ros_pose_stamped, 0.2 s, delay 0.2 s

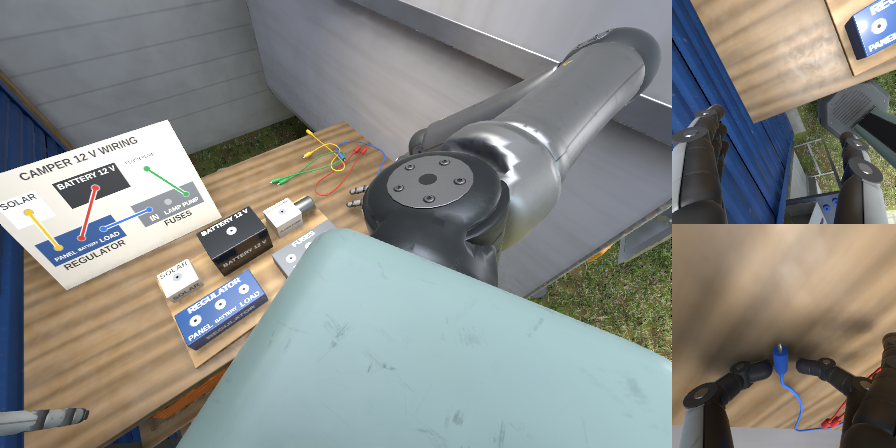R 206 -632 5, 23 -20 -95, 95 27 18, 23, tips 0 -21 129, 23 102 129, 0 20 131, -23 102 129. L 481 130 220, 17 1 -99, -83 -54 -15, 126, tips 0 76 145, 23 -74 147, 0 -74 147, -23 -74 147. Base. Head -63 54. Camera 86 -68 679, 26 -53 -81, -89 -45 0
right_pose: {position: {x: 0.2061, y: -0.6315, z: 0.0050}, orientation: {x: 0.605, y: 0.781, z: -0.008, w: 0.156}}
right_gripper: {position: 0.0235}
right_thumb: {thumb_x: 0.0000, thumb_y: -0.0212, thumb_z: 0.1288}
right_index: {index_x: 0.0230, index_y: 0.1025, index_z: 0.1286}
right_middle: {middle_x: 0.0000, middle_y: 0.0199, middle_z: 0.1306}
right_ring: {ring_x: -0.0230, ring_y: 0.1025, ring_z: 0.1286}
left_pose: {position: {x: 0.4806, y: 0.1303, z: 0.2203}, orientation: {x: -0.874, y: 0.479, z: -0.073, w: 0.043}}
left_gripper: {position: 0.1261}
left_thumb: {thumb_x: 0.0000, thumb_y: 0.0757, thumb_z: 0.1449}
left_index: {index_x: 0.0230, index_y: -0.0740, index_z: 0.1466}
left_middle: {middle_x: 0.0000, middle_y: -0.0740, middle_z: 0.1466}
left_ring: {ring_x: -0.0230, ring_y: -0.0740, ring_z: 0.1466}
base: {forward: 0.0000, left: 0.0000, turn_left: 0.000}
head: {pan: -1.105, tilt: 0.936}

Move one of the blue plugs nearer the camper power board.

right_pose: {position: {x: 0.2059, y: -0.6321, z: 0.0190}, orientation: {x: 0.605, y: 0.781, z: -0.008, w: 0.156}}
right_gripper: {position: 0.0234}
right_thumb: {thumb_x: 0.0000, thumb_y: -0.0211, thumb_z: 0.1295}
right_index: {index_x: 0.0230, index_y: 0.1029, index_z: 0.1294}
right_middle: {middle_x: 0.0000, middle_y: 0.0199, middle_z: 0.1308}
right_ring: {ring_x: -0.0230, ring_y: 0.1029, ring_z: 0.1294}
left_pose: {position: {x: 0.4809, y: 0.1300, z: 0.2202}, orientation: {x: -0.874, y: 0.479, z: -0.073, w: 0.043}}
base: {forward: -0.0002, left: 0.0000, turn_left: 0.000}
